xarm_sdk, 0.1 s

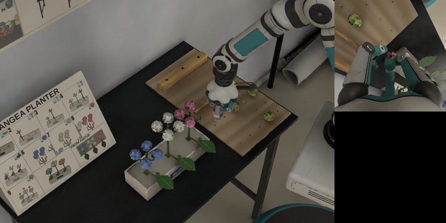R 479 -18 138, 0 0 -100, 42 91 0, 33, tips 0 -24 147, -10 6 124, 17 22 147, 12 -18 98, -24 -7 147. Base. Camera 37 1121 1545, 32 -56 -76, -87 -49 0
arm.set_servo_cartesian([478.8, -17.9, 137.8, -179.9, 0.3, 155.1])
arm.set_gripper_position(179)
arm.move_thumb(0.0, -24.5, 146.7)
arm.move_index(-10.3, 6.4, 123.9)
arm.move_middle(16.9, 22.0, 147.0)
arm.move_ring(12.5, -17.9, 98.4)
arm.move_little(-23.6, -7.1, 147.0)
base.move(0.0, 0.0, 0.0)

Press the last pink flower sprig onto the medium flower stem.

arm.set_servo_cartesian([490.3, 15.2, 180.1, -180.1, 0.0, 155.1])
arm.set_gripper_position(99)
arm.move_thumb(0.0, -24.4, 146.7)
arm.move_index(-10.9, 6.3, 122.4)
arm.move_middle(12.6, 18.1, 145.1)
arm.move_ring(11.8, -17.0, 101.1)
arm.move_little(-19.3, -4.1, 145.0)
base.move(0.0, -0.1, 0.0)
